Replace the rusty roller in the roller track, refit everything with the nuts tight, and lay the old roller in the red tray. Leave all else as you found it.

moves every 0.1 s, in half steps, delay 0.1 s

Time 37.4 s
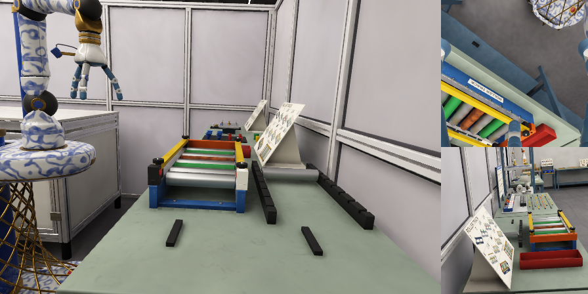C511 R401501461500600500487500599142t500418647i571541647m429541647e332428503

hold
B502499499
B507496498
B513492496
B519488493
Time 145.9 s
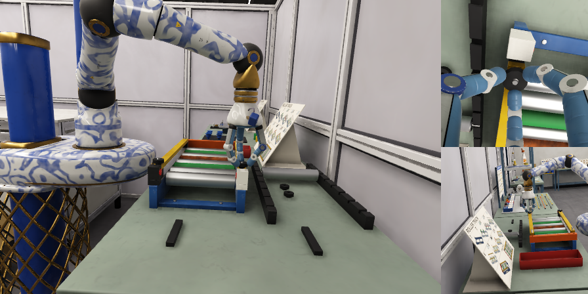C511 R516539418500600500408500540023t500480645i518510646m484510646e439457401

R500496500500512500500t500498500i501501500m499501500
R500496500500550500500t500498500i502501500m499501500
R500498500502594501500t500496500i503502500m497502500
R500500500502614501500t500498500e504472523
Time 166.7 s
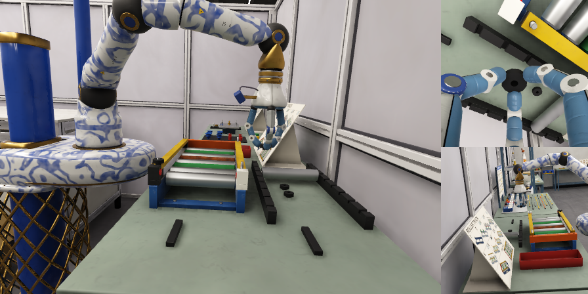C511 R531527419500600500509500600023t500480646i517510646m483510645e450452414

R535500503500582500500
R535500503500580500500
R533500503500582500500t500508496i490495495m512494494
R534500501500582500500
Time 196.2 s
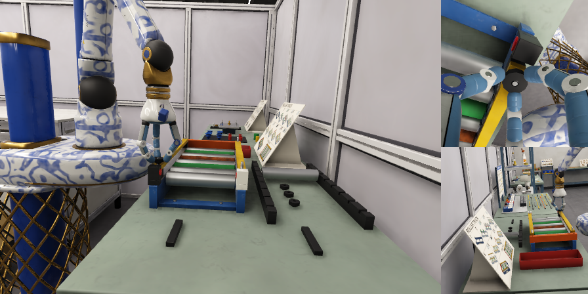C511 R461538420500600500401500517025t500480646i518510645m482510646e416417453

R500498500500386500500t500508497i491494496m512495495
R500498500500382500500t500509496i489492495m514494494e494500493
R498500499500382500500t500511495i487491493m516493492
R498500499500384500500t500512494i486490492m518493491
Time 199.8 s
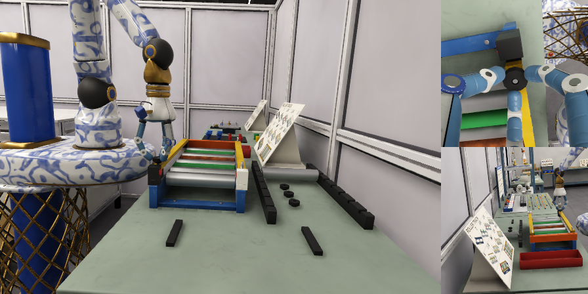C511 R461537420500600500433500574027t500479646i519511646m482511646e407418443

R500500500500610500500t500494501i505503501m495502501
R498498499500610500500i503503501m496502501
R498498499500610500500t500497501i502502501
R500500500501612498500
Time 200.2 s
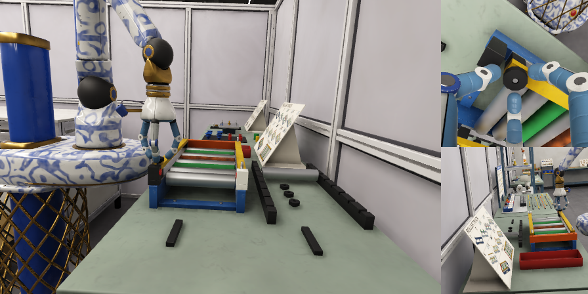C511 R461537420500600500509500600037t500474646i523513646m477513646e410417448

R500500500503610499500m499501500
R500500500502610501500
R500500500500610500500
R500500500500612500500e502498501
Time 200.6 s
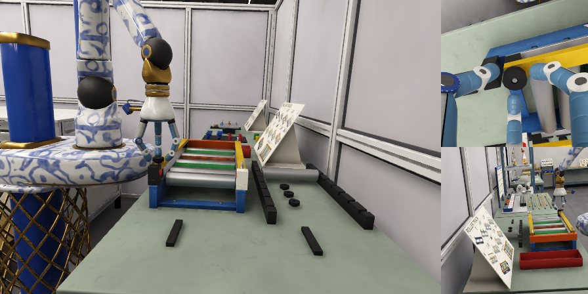C511 R461537420500600500581500559039t500472647i524514647m476514646e412417450

R500500500500612500500
R501500498502610501500
R500500500502610501500
R500502500500612500500
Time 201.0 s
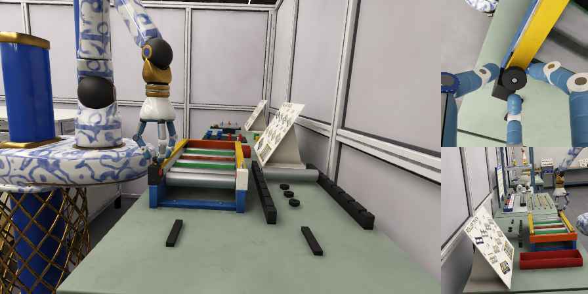C511 R461537420500600500598500479039t500472647i524514647m476514646e413417451

R500504500500610500500
R500504500500608500500
R500504500500602500500
R500502500500564500500
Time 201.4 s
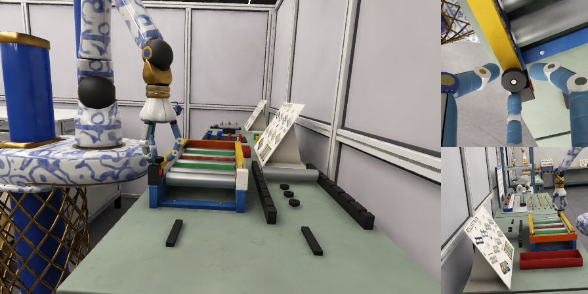C511 R461538420500600500549500413039t500472647i524514647m476514646e414417451

R500500500500522500500
hold
hold
R497500501500498500500t500503500i498499500m502499500
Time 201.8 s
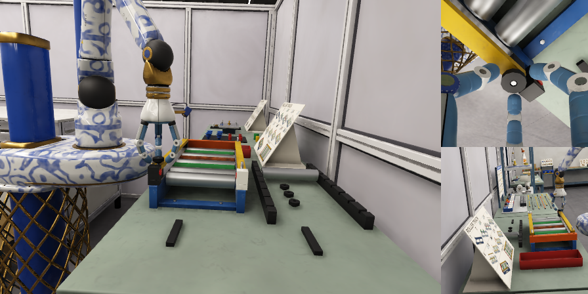C511 R461538420500600500522500402039t500472647i524514647m476514646e414417451

Rt500505500i496497500m504498500
R497500501500498500500t500505500
R500500500500496500500t500505500i496497500m504498500
Rt500501500i499500500m501500500
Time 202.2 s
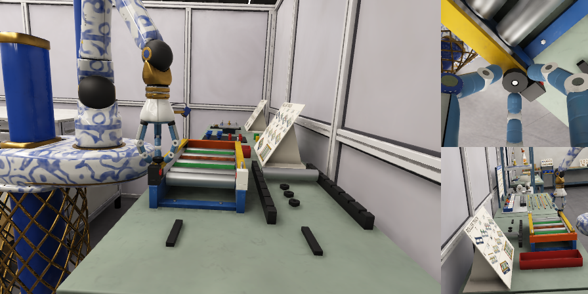C511 R461538421500600500523500403032t500477647i521512647m479513646e414417452

R500498500500490500500t500504498i495497498m505497498
R500498500500452500500t500508497i490494496m510494496
R500500500500412500500t500511495i486492493m514492493
R500500500500392500500t500509496i489492494m511494495e492502493
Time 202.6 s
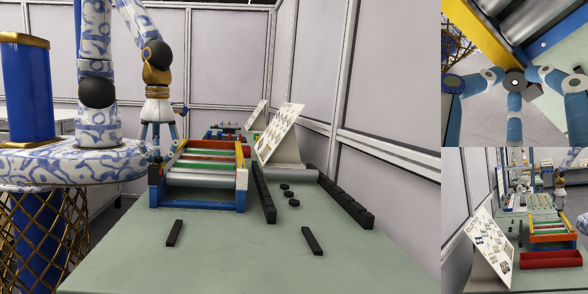C511 R461538421500600500539500408025t500480646i518511646m482510646e414417452

R500500500500390500500t500509496i489492494m512494495
R500500500500390500500
R500500500500390500500i489491494
R500500500500390500500
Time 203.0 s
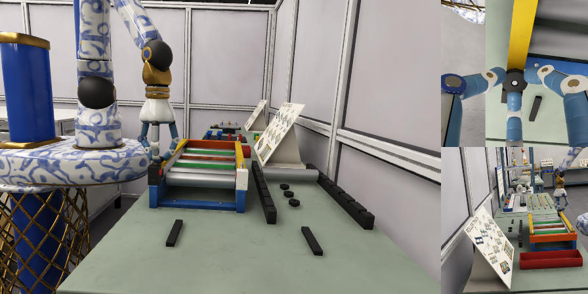C511 R461538420500600500594500467023t500481645i517511646m483510645e413417450

R500500500500390500500
R500500500500390500500e491500490
R500500500500390500500
R498500499500390500500
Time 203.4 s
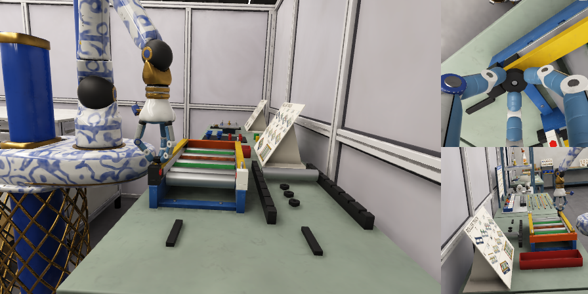C511 R461538420500600500588500548023t500481645i517511646m483510645e412417449

R498500499498390499500
R500500500498390499500i490490494m512495494e488500487
R500500500500390500500
R500498500500390500500
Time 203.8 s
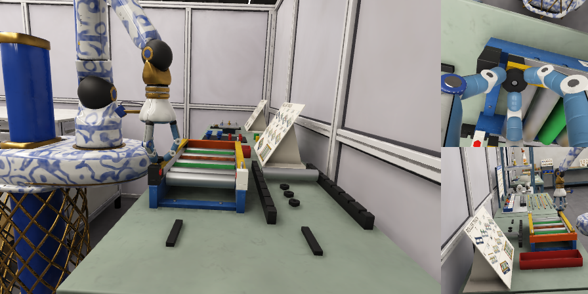C511 R461538421500600500522500597023t500481645i517510646m483510645e410418447

R498498499498390499500
R498498499498388499500
R499496497500396500500e477508467
R499498497500438500500m510493495
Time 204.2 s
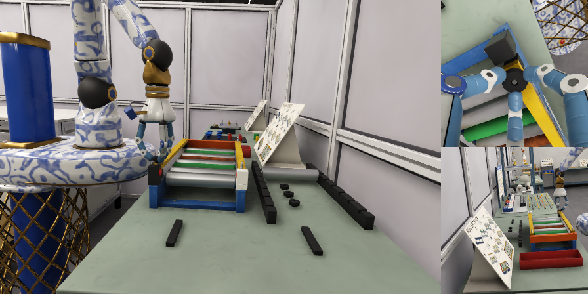C511 R461538421500600500442500581023t500481646i518510646m484511645e407418443

R499500497500478500500
R500500500
hold
R498498499t500506498i493494497m507496497
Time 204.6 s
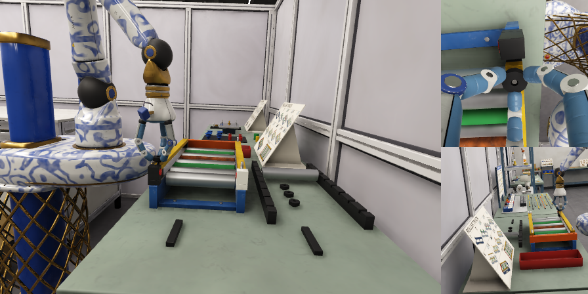C511 R461538421500600500421500561023t500480646i518510646m483510645e405419439

R498490499i492494496
R500480500t500508497i491493495m509495496e487498510
R500474500t500510496i490492494m510494495e480500503
R503472499500502500500i489492494m511494495e477502497
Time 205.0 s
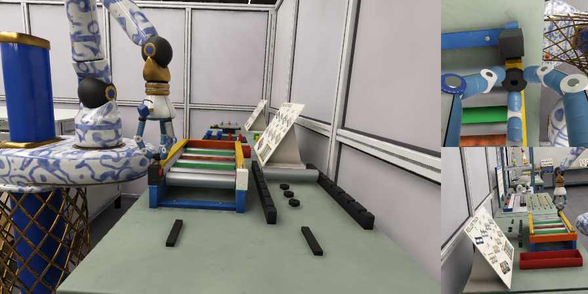C511 R461536421500600500421500562024t500480646i518510646m483510645e403419441

R517462496500508500500e483502493
R535456493500514500500m510494495e500502494
R562472491500524500500e531510471
R587490488500536500500e556520447
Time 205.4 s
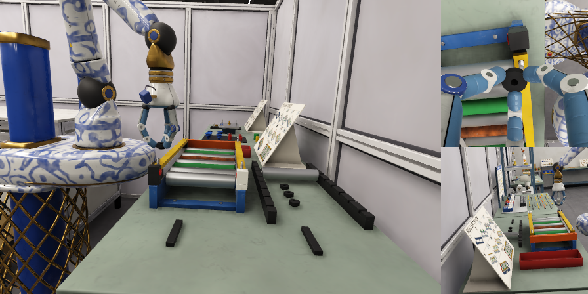C511 R465528420500600500425500566023t500480646i518509646m484510645e400419440

R602498483502540501500
R606500483500542500500
R608502483499544497500
R608500483499546497500
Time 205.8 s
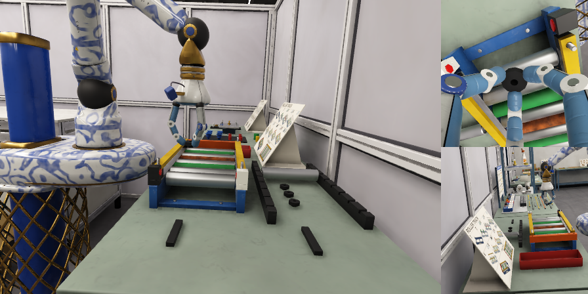C511 R485526416499600501447499585023t500480646i518509646m483510645e415425427

R608498483499546497500
R606500483499544497500
R606500483499544497500
R609500481499544497500
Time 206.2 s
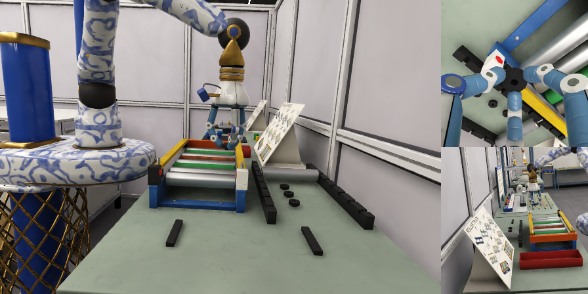C511 R509527412499600501478499598023t500480646i518509646m483510645e434435421

R609500481499544497500
R607500481499544497500
R603508481499542497500
R594522482499538497500
